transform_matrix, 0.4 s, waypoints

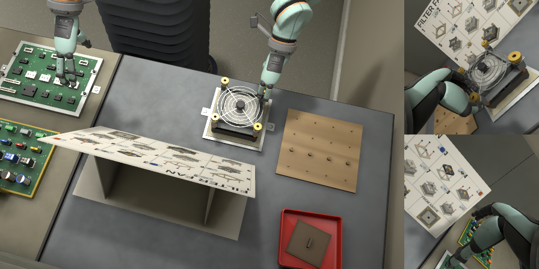R 462 16 244, 0 0 -100, 100 0 0, 81, tips 13 -10 103, 18 89 104, 3 90 105. L 335 414 94, -1 0 -100, -100 0 1, 21, tips 13 -22 104, 20 -56 105, 5 -56 105. Base. Camera 841 386 933, -38 -10 -92, -25 97 0
right matrix: 0.002 1.000 -0.002 0.462 1.000 -0.002 -0.001 0.016 -0.001 -0.002 -1.000 0.244; gripper: 0.081; thumb: 0.013 -0.010 0.103; index: 0.018 0.089 0.104; middle: 0.003 0.090 0.105
left matrix: -0.005 -1.000 -0.010 0.335 -1.000 0.005 0.001 0.414 -0.001 0.010 -1.000 0.094; gripper: 0.021; thumb: 0.013 -0.022 0.104; index: 0.020 -0.056 0.105; middle: 0.005 -0.056 0.105
base: 0.000 0.000 0.000

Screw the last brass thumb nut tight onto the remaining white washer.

right matrix: 0.002 1.000 -0.001 0.462 1.000 -0.002 0.000 0.015 0.000 -0.001 -1.000 0.244
left matrix: 0.815 -0.579 -0.005 0.337 -0.579 -0.815 0.005 0.415 -0.006 -0.001 -1.000 0.096; gripper: 0.022
